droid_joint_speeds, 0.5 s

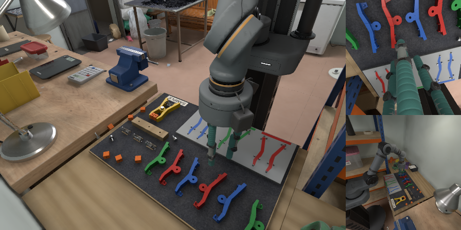R joints -4 -15 33 97 -16 60 -25, 580 132 109, -1 -1 -100, 46 -89 0, 43. Torso joints 766. Base. Camera 902 261 529, -59 -48 -65, -59 81 -7

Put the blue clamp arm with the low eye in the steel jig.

[-0.15, -0.03, 0.51, -0.53, -0.01, 0.02, -0.33, 0.75, 0.000, 0.000, 0.000, 0.000]
